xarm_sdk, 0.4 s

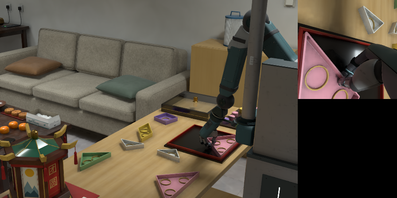R 81 377 27, 47 -5 -88, -62 69 -37, 0, tips 15 41 125, 20 55 125, 5 54 125. Base. Camera -1493 -306 834, 79 52 -33, 55 -84 1
arm.set_servo_cartesian([80.7, 377.3, 27.4, -157.0, 17.2, -130.7])
arm.set_gripper_position(0)
arm.move_thumb(14.8, 41.2, 124.5)
arm.move_index(20.2, 54.8, 125.4)
arm.move_middle(4.8, 54.4, 125.0)
base.move(0.0, 0.0, 0.0)

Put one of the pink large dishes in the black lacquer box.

arm.set_servo_cartesian([82.1, 377.0, 27.3, -156.8, 17.2, -130.7])
arm.set_gripper_position(51)
arm.move_thumb(14.8, 36.3, 125.0)
arm.move_index(19.7, 59.2, 125.7)
arm.move_middle(4.7, 59.1, 125.4)
